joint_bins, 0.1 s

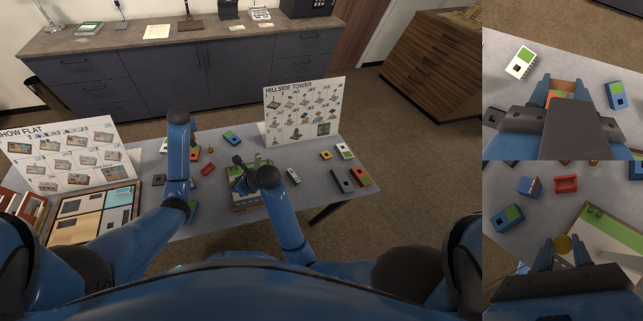R joints -28 -2 131 15 -98 159, 411 24 110, 31 45 -84, 82 -57 0, 36. L joints 0 27 96 -10 -91 16, 679 253 138, 53 18 -83, 32 -95 0, 49. Torso joints 587. Base. Head 0 56. Camera 102 0 740, 56 0 -83, 0 -100 0

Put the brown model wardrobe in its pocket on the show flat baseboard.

125 128 129 126 128 130 72 129 127 131 129 127 127 105 128 124 132 130 128 128
